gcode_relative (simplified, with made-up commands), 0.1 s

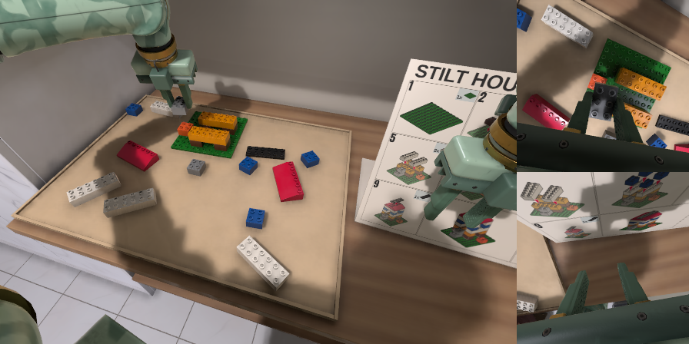R 497 -126 131, 0 -1 -100, 23 -97 0, 43. L 565 429 118, 22 9 -97, 40 -91 0, 30. Base. Head 27 48. Camera 195 36 440, 60 30 -74, 45 -89 0

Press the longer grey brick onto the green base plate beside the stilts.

T2 G91 G1 X22.9 Y-10.0 Z-5.4 A0.1 B0.2 C-2.4 S0.0
